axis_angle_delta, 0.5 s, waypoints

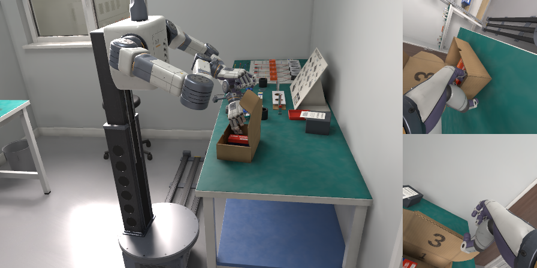R 500 -33 289, 50 -4 -86, 86 -7 50, 29, tips 16 17 107, 16 77 108, 6 44 74, -10 40 66, -22 39 60. L 447 120 40, 43 -4 -90, 8 100 -1, 36, tips 15 -21 125, 24 -72 126, 6 -73 126, -10 -40 66, -22 -39 60. Base. Camera 665 -1367 764, -24 86 -44, 97 24 -6

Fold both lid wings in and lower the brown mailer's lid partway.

right position: 0.0 -2.8 2.1; rotation: -0.63 0.77 0.06 0.3; gripper: 2.9; thumb: 0.0 0.1 0.0; index: 0.0 0.0 0.0; middle: 0.0 -0.1 0.0; ring: 0.0 -0.1 0.0; little: 0.0 0.1 0.0
left position: 0.0 0.1 -0.4; rotation: 0.57 0.80 0.19 0.6; gripper: 3.6; thumb: 0.0 0.1 0.0; index: 0.0 0.0 0.0; middle: 0.0 0.0 0.0; ring: -0.1 0.0 0.2; little: 0.1 -0.1 0.0
base: 0.0 0.0 0.0
